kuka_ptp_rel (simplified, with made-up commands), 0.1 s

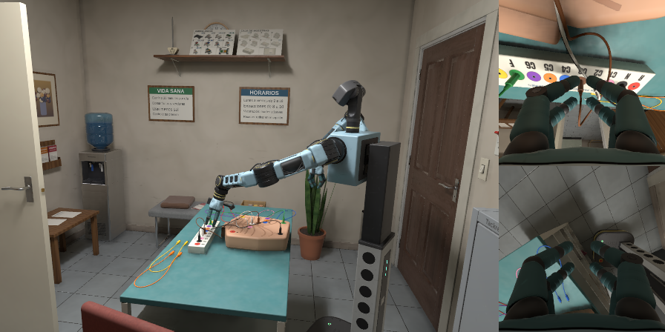R joints -38 132 9 124 -82 48 50, 373 -320 192, -2 -10 -99, -100 0 2, 24, tips 18 -20 131, 19 20 131, -19 20 131, -19 -20 131. L joints 60 47 -75 64 -121 66 151, 589 414 97, 22 21 -95, -63 77 2, 7, tips 19 13 129, 19 -10 128, -19 -14 128, -19 14 129. Torso joints 829. Base. Camera -498 1509 693, 60 -78 -19, -79 -62 2

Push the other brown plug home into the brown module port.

R: PTP_REL {A1 -0.05, A2 0.05, A3 0.06, A4 -0.02, A5 0.03, A6 0.01, A7 0.02}
R: GRIP(23.2)
L: PTP_REL {A1 2.32, A2 1.00, A3 -0.75, A4 2.83, A5 0.38, A6 6.12, A7 -4.06}
L: GRIP(9.1)
L: SET_thumb({thumb_x 0.0, thumb_y 11.1, thumb_z 3.2})
L: SET_index({index_x 0.0, index_y -19.4, index_z 6.7})
L: SET_middle({middle_x 0.0, middle_y -14.2, middle_z 5.9})
L: SET_ring({ring_x 0.0, ring_y 15.9, ring_z 5.9})
